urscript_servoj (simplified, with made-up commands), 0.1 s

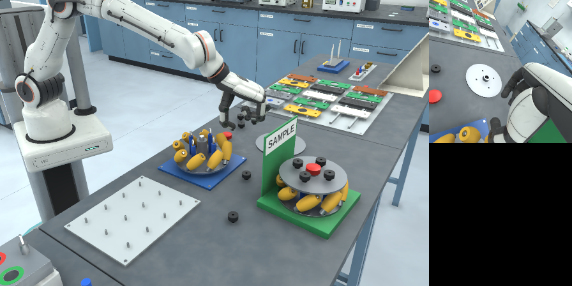R joints -35 29 81 22 49 -70, 578 489 110, -1 4 -100, 31 95 3, 31, tips 22 28 163, 23 99 157, 9 62 105, -14 58 94, -30 56 85. Torso joints 464. Camera 1399 -117 616, -75 45 -48, 53 85 -2
servoj([-0.6066, 0.5135, 1.4220, 0.3891, 0.8610, -1.2285])
rq_move(197)
set_thumb([0.022, 0.028, 0.163])
set_index([0.023, 0.099, 0.157])
set_middle([0.009, 0.062, 0.105])
set_ring([-0.014, 0.058, 0.094])
set_little([-0.030, 0.056, 0.085])
set_torso([0.464])

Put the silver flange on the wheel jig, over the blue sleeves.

servoj([-0.6550, 0.5484, 1.3979, 0.3631, 0.7779, -1.0990])
rq_move(207)
set_thumb([0.023, 0.034, 0.154])
set_index([0.023, 0.096, 0.156])
set_little([-0.031, 0.056, 0.084])
